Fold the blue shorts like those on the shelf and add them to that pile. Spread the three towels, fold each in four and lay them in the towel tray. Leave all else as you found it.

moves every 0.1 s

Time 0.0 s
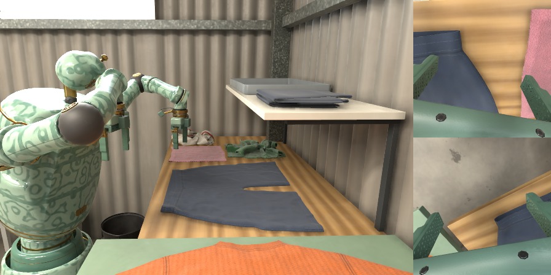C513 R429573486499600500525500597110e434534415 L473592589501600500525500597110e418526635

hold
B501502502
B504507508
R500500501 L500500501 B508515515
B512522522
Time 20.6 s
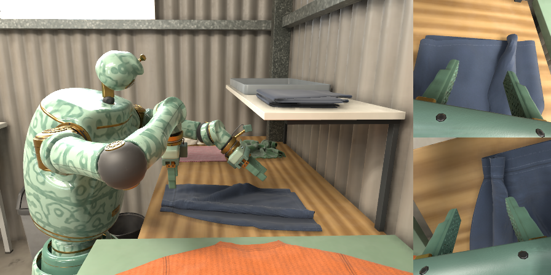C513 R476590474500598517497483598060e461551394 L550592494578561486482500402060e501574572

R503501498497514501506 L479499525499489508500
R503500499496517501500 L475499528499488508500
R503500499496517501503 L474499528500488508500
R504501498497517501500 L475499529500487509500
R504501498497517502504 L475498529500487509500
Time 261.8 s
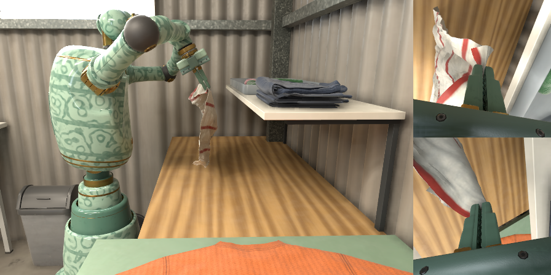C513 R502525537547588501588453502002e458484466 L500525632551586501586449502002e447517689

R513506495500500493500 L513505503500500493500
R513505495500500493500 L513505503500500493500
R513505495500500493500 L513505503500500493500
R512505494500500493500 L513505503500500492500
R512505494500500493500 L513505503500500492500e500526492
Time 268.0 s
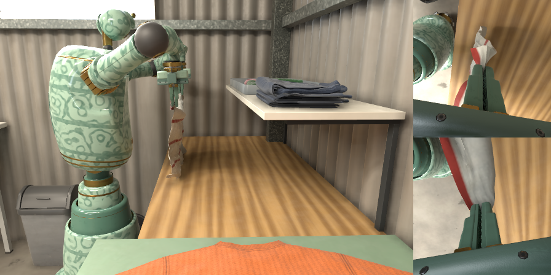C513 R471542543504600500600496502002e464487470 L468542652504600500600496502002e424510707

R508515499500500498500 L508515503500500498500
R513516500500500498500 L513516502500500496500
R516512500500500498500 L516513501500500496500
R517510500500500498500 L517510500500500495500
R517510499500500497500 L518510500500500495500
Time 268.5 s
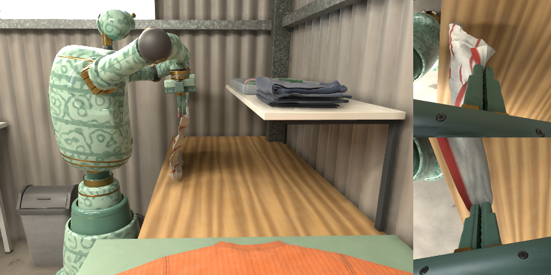C513 R479550543507600500600493502002e466491470 L477550653511599500599489502002e426517706

R518511500500500497500 L518510500500500495500
R518511500500500497500 L518510500500500495500
R518512500500500497500 L519512500500500495500
R519514500500500497500 L520515500500500495500
R521516500500500496500 L520516500500500494500
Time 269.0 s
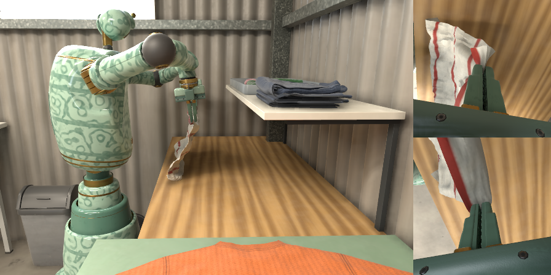C513 R488557543512599500599488502002e468494471 L486557653518598500598482502002e429524704

R521517500500500496500 L520516500500500494500
R520516499500500496500 L520516500500500494500
R520516499500500496500 L521516500500500494500e504522492
R520516500500500496500e506504505 L521516500500500494500
R521516500500500496500 L521516500500500494500
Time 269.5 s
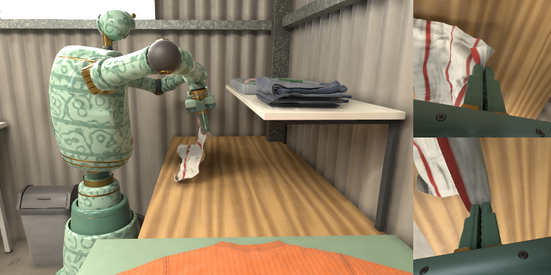C513 R500566543519598500598481502002e471498473 L498566654528596500596472502002e431535700

R520515500500500497500 L519515500500500494500
R518516499500500497500 L518516500500500494500
R517516499500500497500 L518516500500500494500
R517515500500500497500 L518515500500500495500
R517515500500500496500 L518515500500500495500
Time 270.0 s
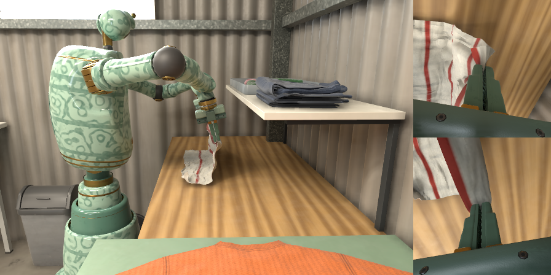C513 R512576543525597500597475502002e474502476 L510576654537593501593463502002e432543695

R517516500500500496500 L517516500500500494500
R518516500500500497500 L517515500500500494500
R517515500500500497500 L518515499500500494500
R517515500500500497500 L518515500500499494500
R517516499500500497500 L517515500500499494500
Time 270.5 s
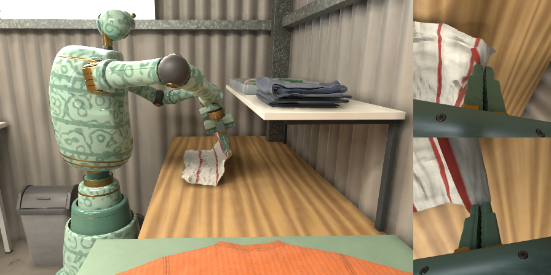C513 R522585543530596500595470502002e477508480 L520585654547588501588453502002e433550691

R517516500500500497500 L517516500500500494500
R517516500500500497500 L517516500500500494500
R516517500500500497500 L517517500500500495500
R516517500500500497500 L516517500500500495500
R516517499500500496500 L516517499500500494500
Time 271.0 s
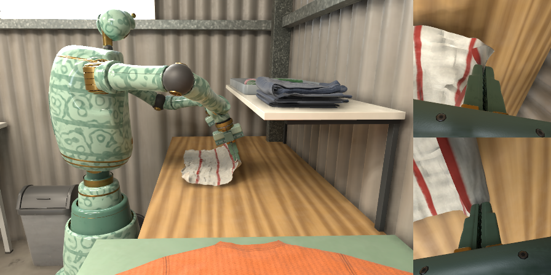C513 R530594544534594500594466502002e480514484 L528594654554584501584446501002e434555686

R516517499500500496500 L517517500500500494500
R516517500500500497500 L517516500499500494500
R517517500500500497500 L517516500499499494500
R517518500500499497500 L517518500500499494500
R517519499500500497500 L517520500500500494500
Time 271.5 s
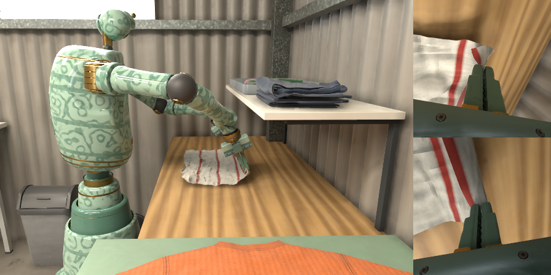C513 R540604544539592500592461502002e482521489 L538604655562578501578438502002e436559680

R517520500500500497500 L517521500500500494500
R517520500500500497500 L517520500500500494500
R516518500500500497500 L516517500500500494500
R513515500 L514514500500500494500
R508509499500500498500 L508508500
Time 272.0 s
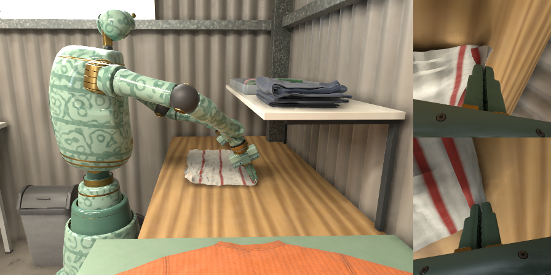C513 R549615544543590500590457502002e483529496 L547615655570571501571430501002e439562672

L503502500
L500499500
hold
hold
hold
R497490500500500499500 L498492500
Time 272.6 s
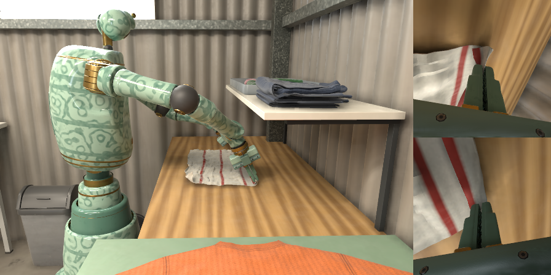C513 R550616544544590501590456502002e483530496 L547616654571571501571429501002e440562672

R495480500500500498500 L496484500500500501500
R494477501500500498500 L494481500500500502500
R493479501500500498500 L494482500500500503500
R490480501500501499500 L492483501500501504500
R487480500 L488483500500501505500
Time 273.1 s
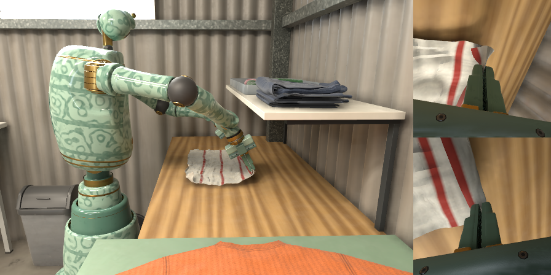C513 R545604544547588500588453501002e482523491 L544606655567575501575433500002e438560676

R485481501500501500500e497484490 L486483501500501506500
R484482501e498485492 L486484500500501507500
R482483501500501503500 L484486501500501508500
R479485501500502505500 L481487501500501509500
R477486502500502506500 L480487501500502509500
